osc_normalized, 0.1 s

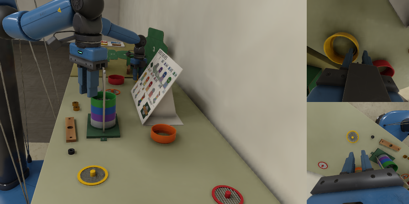R 538 -289 260, 0 0 -100, -94 34 0, 22. L 367 553 40, 0 0 -100, -50 -87 0, 31. Base. Camera 886 -856 513, -25 89 -38, 95 31 9

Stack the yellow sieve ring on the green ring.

[0.000, 0.000, 0.000, 0.000, 0.000, 0.000, 0.53, 0.000, 0.000, -0.020, 0.000, 0.000, 0.000, 1.00, 0.000, 0.000, 0.000]
